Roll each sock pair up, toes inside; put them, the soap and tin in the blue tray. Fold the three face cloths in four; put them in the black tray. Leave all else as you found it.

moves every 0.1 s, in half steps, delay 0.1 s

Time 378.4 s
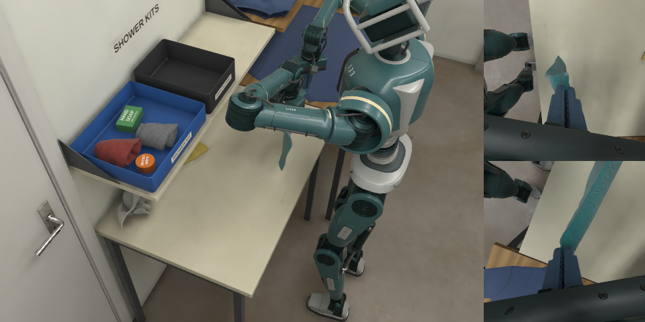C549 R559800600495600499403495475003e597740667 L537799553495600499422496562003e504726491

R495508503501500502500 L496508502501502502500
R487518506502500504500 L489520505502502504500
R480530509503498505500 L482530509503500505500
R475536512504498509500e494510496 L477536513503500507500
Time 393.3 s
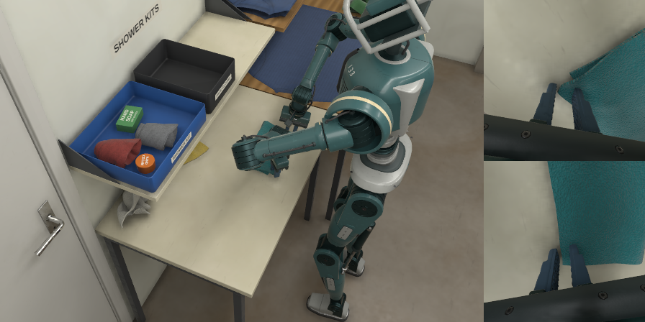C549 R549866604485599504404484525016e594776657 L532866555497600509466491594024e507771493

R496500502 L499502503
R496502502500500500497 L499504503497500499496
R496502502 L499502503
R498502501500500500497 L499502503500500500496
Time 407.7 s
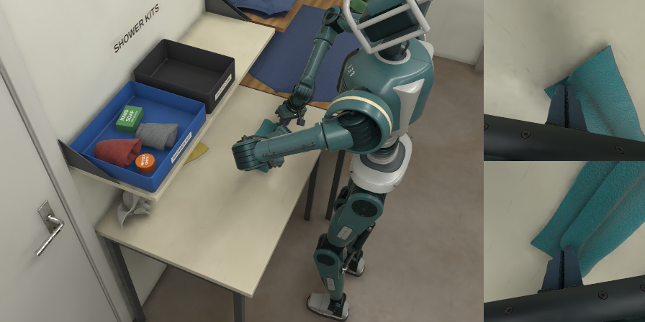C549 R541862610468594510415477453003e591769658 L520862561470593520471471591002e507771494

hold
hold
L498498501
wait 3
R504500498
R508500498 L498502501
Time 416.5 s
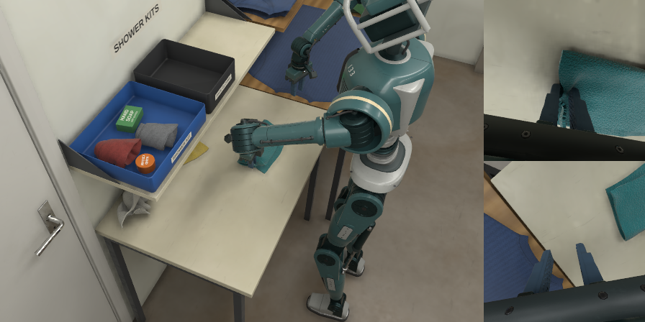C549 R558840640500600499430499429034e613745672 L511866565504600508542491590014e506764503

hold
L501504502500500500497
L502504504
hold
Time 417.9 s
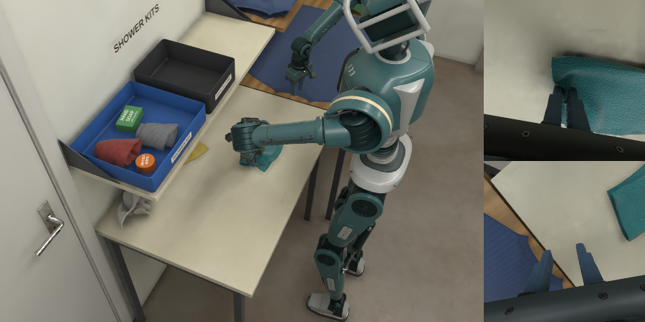C549 R558840640500600499430499429034e613745672 L511865566504600508542491590008e506764504

R501498506 L501496502498500501500
R503496512 L503486505496500502500
R503492516502500499500 L504474509495500503500
R505488520 L505462511493500503500
R506488522 L507458514493500503500
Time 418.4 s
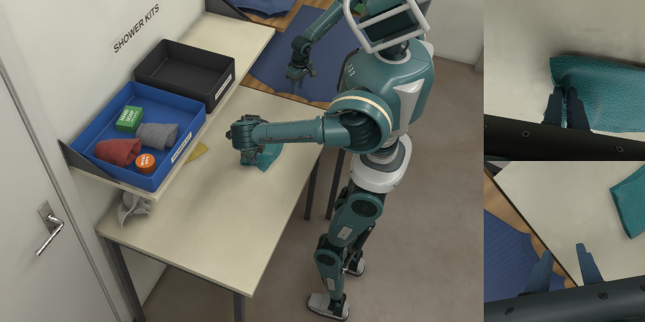C549 R558839642500600500430500429034e615745672 L512863567503600506542493591008e505762505

R508488521 L509462518490500503500
R507490519 L510466522490500503500
R505490515 L512468525491500504500
R503490516 L512468525489500505500
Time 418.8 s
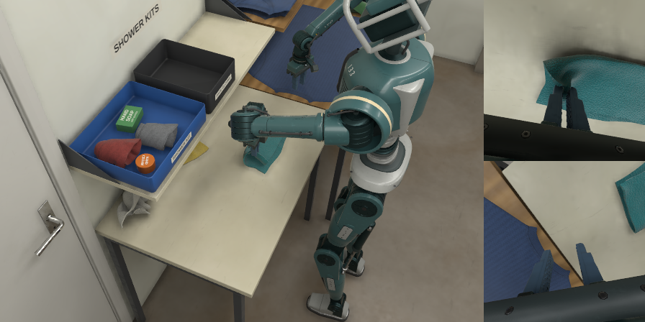C549 R560837646500600500430500429034e619744672 L514855570501600500542499591008e505757510

R503490516 L513468527489500505500
R506490517 L514470529491500504500
R506490517 L514472529491500504500
R507490519 L515476531489500505500
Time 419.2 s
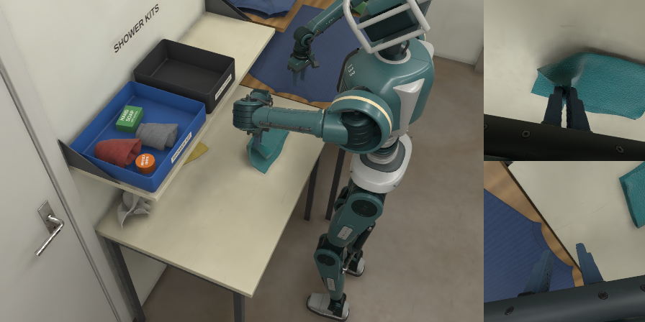C549 R561835649500600500430500429034e622743673 L516848576497600493542507591008e507754518

R506492522 L516480532489500505500
R506492522 L517484536489500505500
R505492520 L516486534491500504500
R506492517 L516488528493500503500
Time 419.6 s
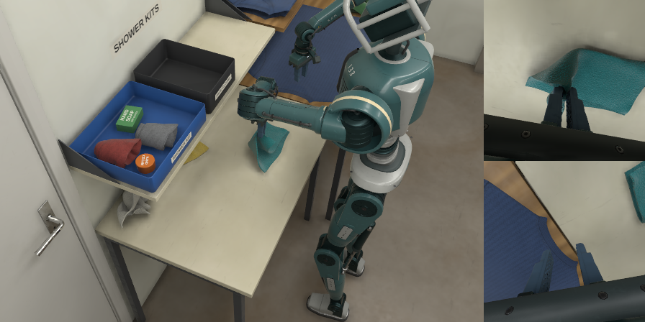C549 R562833654500600500430500429034e625742673 L520843584493599485541517590008e511752528

R504494513 L509492520495500503500
L505496511
R501500502
hold
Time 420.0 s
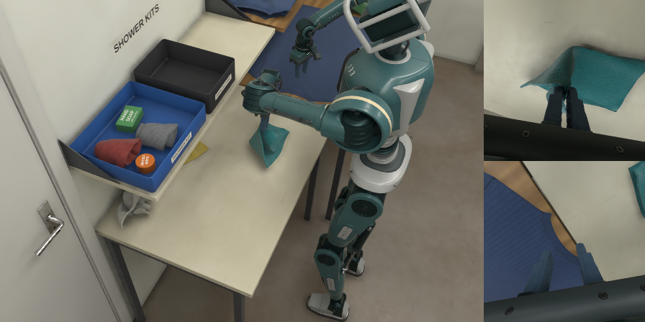C549 R563831656500600500430500429034e627742673 L522841588492598480541521589008e515753534

hold
L495502494503500501500
L490504485506502499500
L488508475511502495500
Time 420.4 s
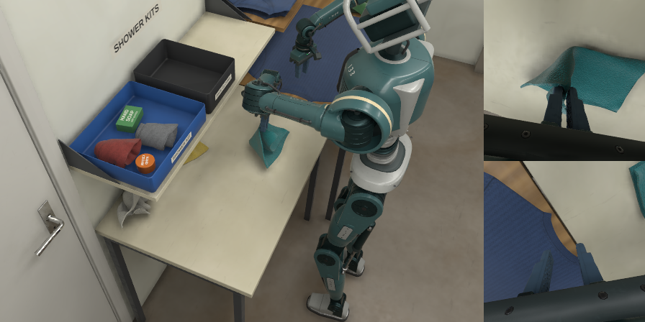C549 R563831657500600500430500429034e628742673 L522842587491598482541520589008e514752533

L484510468514500493500
L484510466514500493500
L484512466514500493500
L484516468514500491500
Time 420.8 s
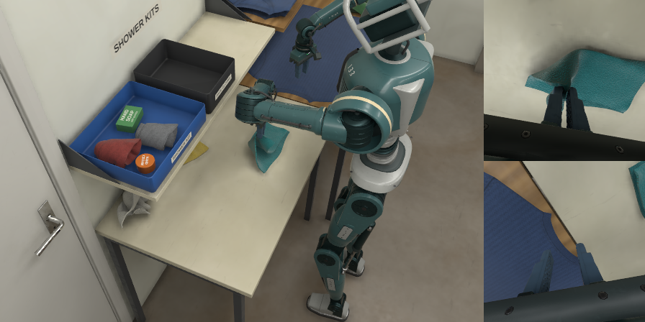C549 R563831656500600500430500429034e628742673 L519843581496600492542509590008e509752523

L485520469514500493500
L486524471513500494500
L487526473513500494500
L488528475513500494500
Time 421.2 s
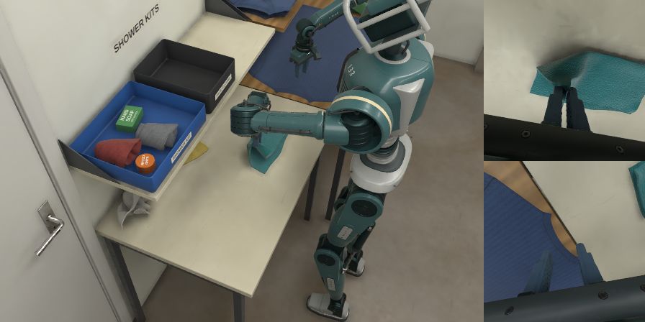C549 R563831656500600500430500429034e628742673 L516847575500600501542499591008e505754511

L488530475514500493500
L489532477514500493500
L491532477514500493500
L491534482513500494500
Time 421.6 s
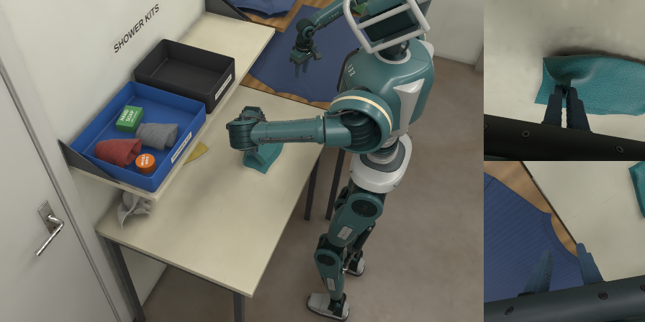C549 R563831656500600500430500429034e628742673 L513854570505599511542488590008e504758502

L493536486513500494500
L495530489511500495500e502516481
L496522491507500497500
L498510496504500498500
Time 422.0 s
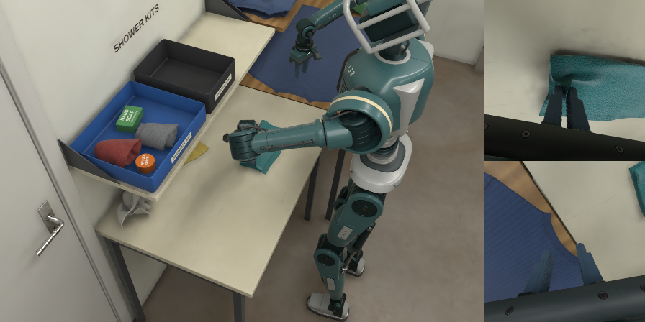C549 R563831656500600500430500429034e628742673 L511861566509597521541477588008e504763495

hold
L500500500
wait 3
L500500500500500500526
hold
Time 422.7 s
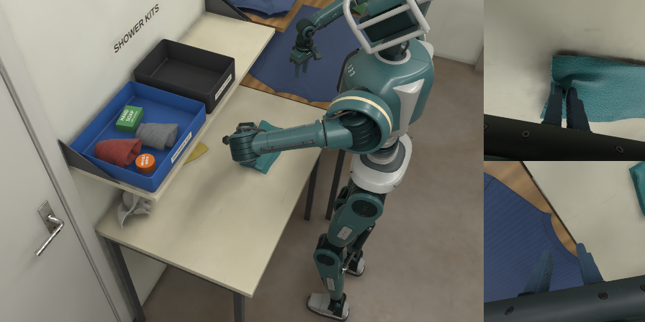C549 R563831656500600500430500429034e628742673 L511862566510597522541476588008e505763494

hold
hold
hold
hold
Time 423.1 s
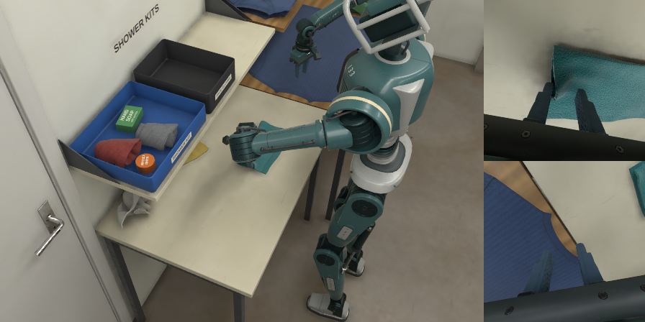C549 R563831656500600500430500429034e628742673 L511862566510597522541476588033e505763494

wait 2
L500496496
L498492492
L498486487498498501500
L499484483496498502500
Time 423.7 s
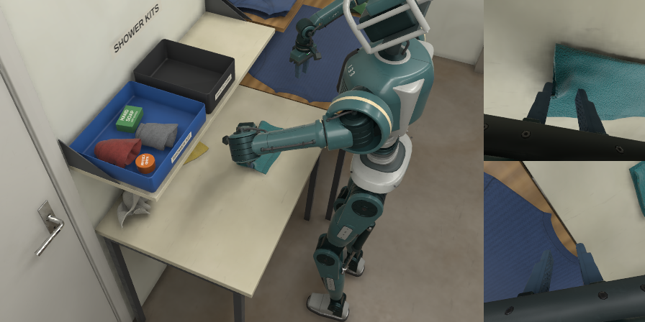C549 R563831656500600500430500429034e628742673 L511861565510597522541476588034e504763494

L499486485
L499490489497500499500
L499494494497500499500
hold
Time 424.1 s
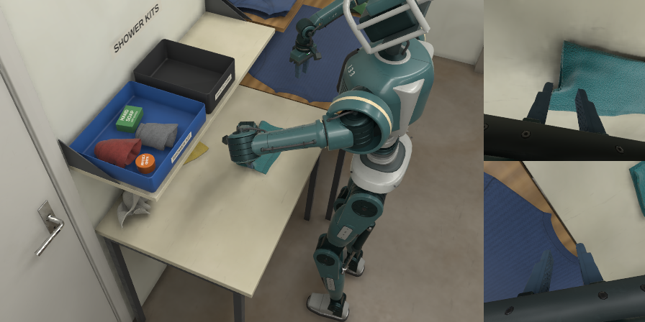C549 R563831656500600500430500429034e628742673 L511858562509598519541478589034e504760491

hold
hold
L504508505495500503496
L508514507490500507500
L512522512485500510500
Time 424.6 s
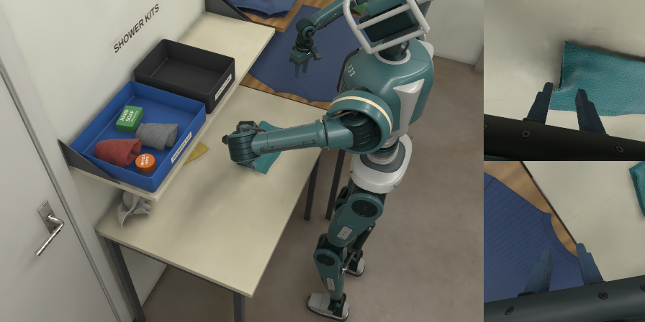C549 R563831656500600500430500429034e628742673 L511858562509598519541479589034e504760492

L514526515480500509500
L513522514482502509500
L510516511487502506500
L504508505493500503500
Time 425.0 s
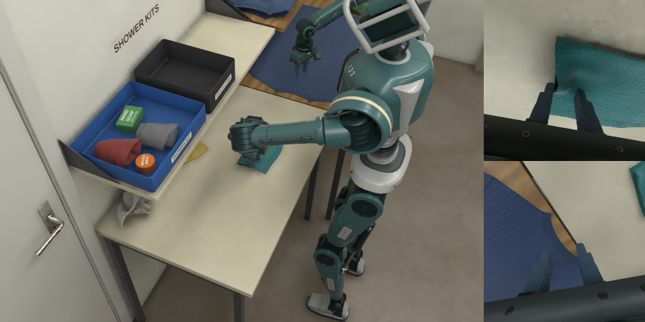C549 R563831656500600500430500429034e628742673 L514863565503600507542493591030e505762503

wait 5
L500502500
hold
L502502499
hold
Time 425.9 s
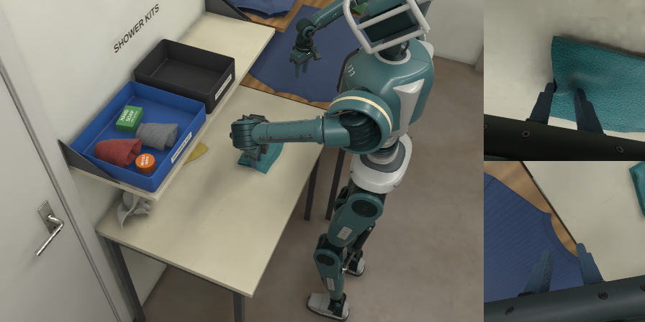C549 R563831656500600500430500429034e628742673 L515865565501600502542498591030e506763506

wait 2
L500504500
hold
L500504500
L500504500
L500506500
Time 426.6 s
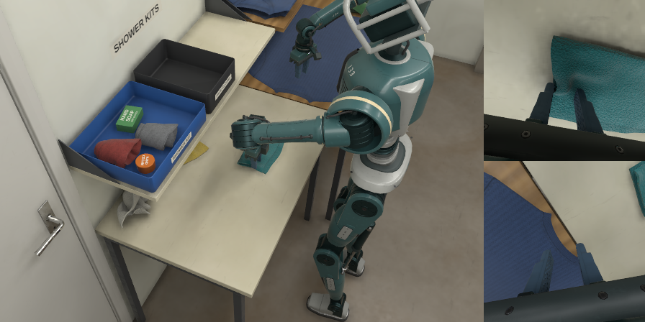C549 R563831656500600500430500429034e628742673 L515865565501600502542498591030e506763506

hold
hold
L500506500
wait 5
L500506500500500500496
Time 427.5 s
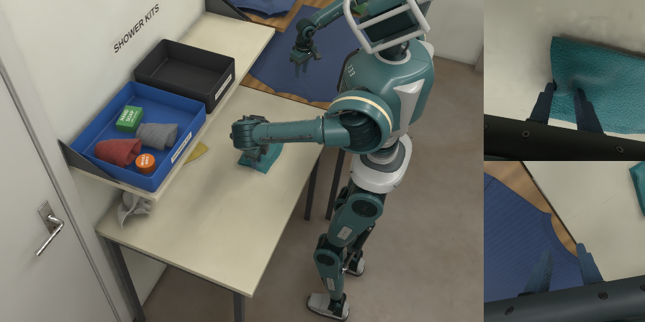C549 R563831656500600500430500429034e628742673 L515865566501600502542497591030e506764506

hold
L500506500500500500496
hold
L502506499500500500496
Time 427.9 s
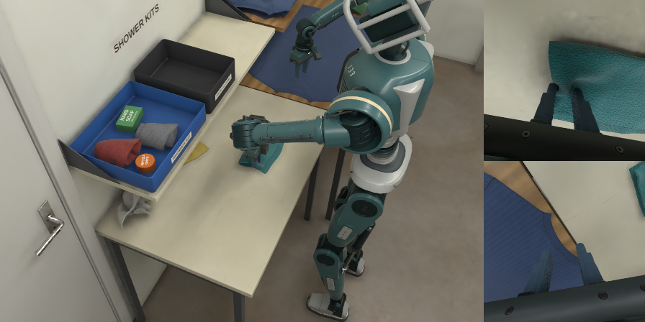C549 R563831656500600500430500429034e628742673 L515865566501600503542497591023e506764506

hold
L499508498498500501496
hold
L501506497500500500496
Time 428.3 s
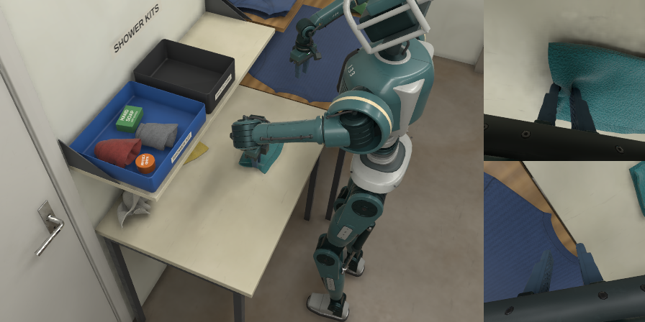C549 R563831656500600500430500429034e628742673 L515865566501600502542498591018e506764507

hold
L499508498500500500496
hold
L502506499497500499496
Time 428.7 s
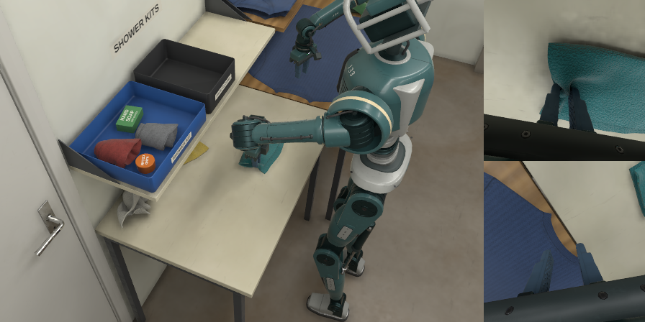C549 R563831656500600500430500429034e628742673 L515865566501600503542497591014e506764506

hold
L500508500500500500497
hold
L502506499500500500497
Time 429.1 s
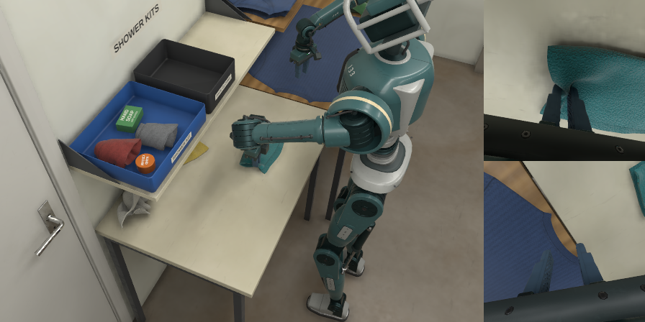C549 R563831656500600500430500429034e628742673 L515865566501600502542498591010e506764507

hold
hold
hold
L501506502502500499497
hold
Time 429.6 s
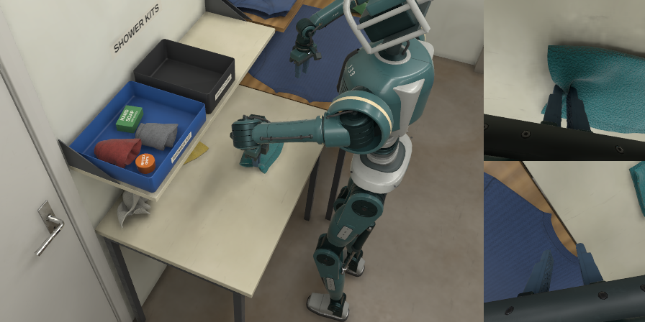C549 R563831656500600500430500429034e628742673 L515865566501600502543498590008e506764507

hold
L502506504
hold
hold
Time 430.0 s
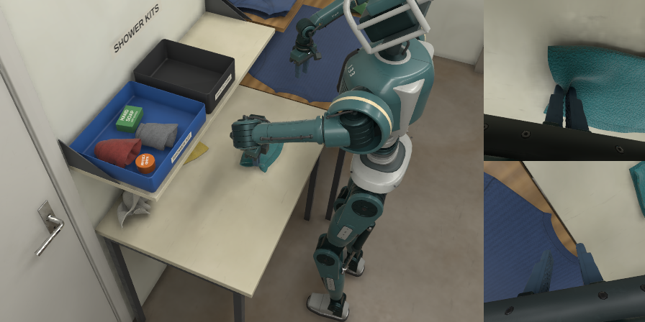C549 R563831656500600500430500429034e628742673 L515865566501600503543497590005e506764507

L503506501
L504506503
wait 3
L502506504
hold
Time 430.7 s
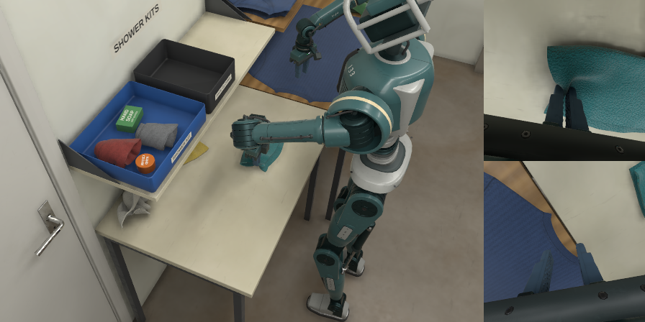C549 R563831656500600500430500429034e628742673 L515865566501600503542497590005e506764507

L503506501
hold
hold
L501498502
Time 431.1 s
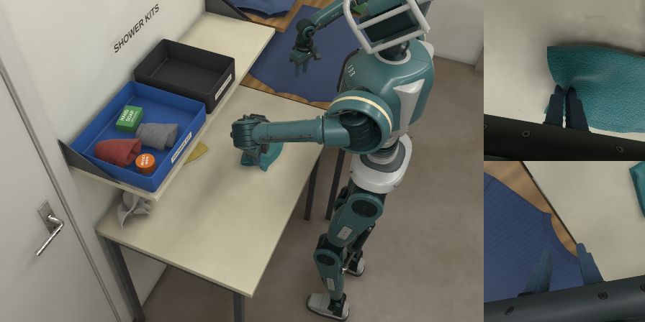C549 R563831656500600500430500429034e628742673 L515865567501600503542497590005e506764507

L504492503498498501500
L503484505496498500500
L503474507496500500500
L503470510496500502500
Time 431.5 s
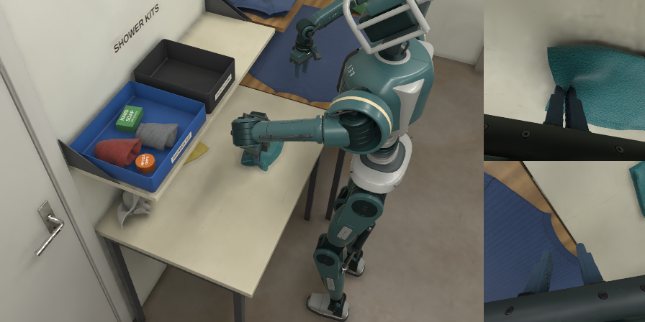C549 R563831656500600500430500429034e628742673 L516863567501600501542499591005e506763508

L505470511495500503500
L506472513493500503500
L505472515495500503500
L505478511496500502500
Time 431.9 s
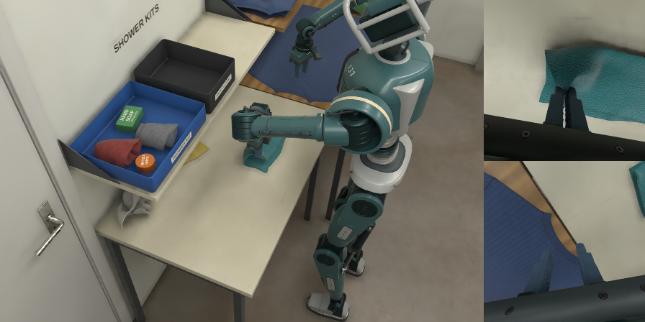C549 R563831656500600500430500429034e628742673 L517856570499600497542503591005e506759511

L503484507496500502500
hold
hold
hold
